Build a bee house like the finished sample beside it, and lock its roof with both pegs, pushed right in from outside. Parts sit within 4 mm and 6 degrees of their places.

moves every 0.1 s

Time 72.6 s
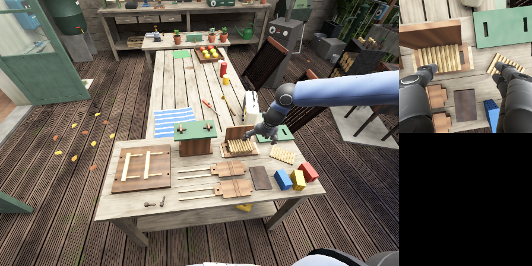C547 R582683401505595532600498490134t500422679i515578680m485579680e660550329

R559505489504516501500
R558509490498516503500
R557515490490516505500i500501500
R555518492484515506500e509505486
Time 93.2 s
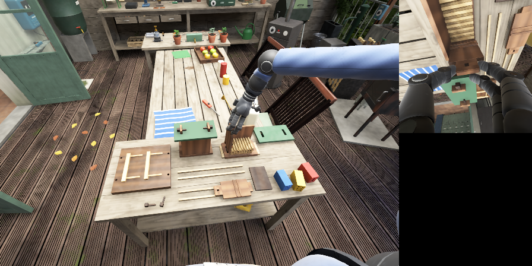C547 R539663407467594493492490401035t500470677i515535679m485520675e644547343

hold
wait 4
R499499499
R498499499
R498500499
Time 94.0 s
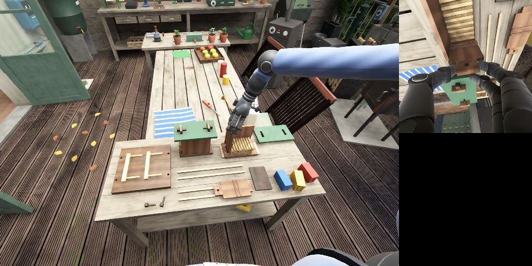C547 R539663407467594493492490401035t500470677i515535679m485520675e644547343

R497501500
R498502500
R499504499
R501506499500500501500
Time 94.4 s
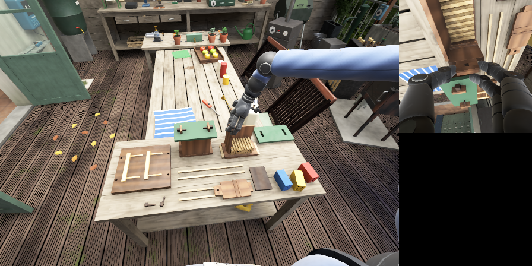C547 R538665407467594493492490401035t500470677i515535679m485520675e644548344

R503509499
R504508500499500501500
R503506500499499501500
R501503499500499501500
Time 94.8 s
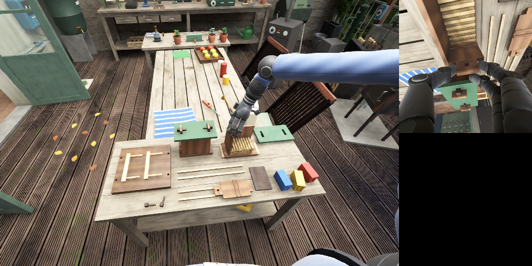C547 R540669408465593492493489401035t500470676i515535679m485520675e644551343

hold
Ri500479494
Rt500511497m500499500
Rt500509498i500484496
Rt500503499i500495499
Rt500499500i500501500m500501500
Rt500498500i500502500m500503500
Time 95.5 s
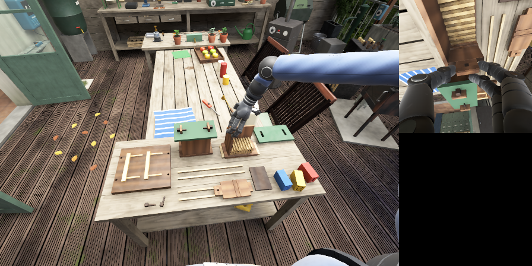C547 R540669408465593492493489401037t500469677i515536679m485519675e645551343

Rt500497500i500503500m500505500
Rt500496500i500504500m500506500
Rt500491500i500508500m500515502
Ri500504500m500515502
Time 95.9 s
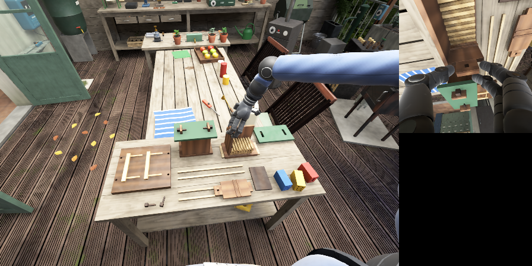C547 R540669408465593492493489401051t500462677i515542679m485529676e645551343

Rt500495500i500500499
Ri500497499m500507501
hold
hold
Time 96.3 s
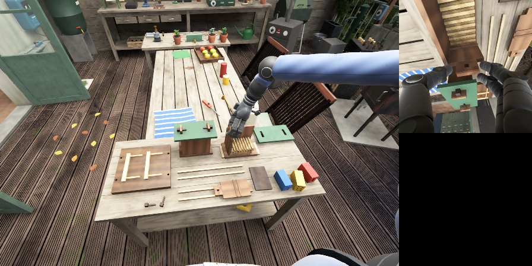C547 R540669408465593492493489401058t500459677i515540678m485539678e645551343

hold
hold
R498485499t500498500i500501500m500503500
R498470497501501499500
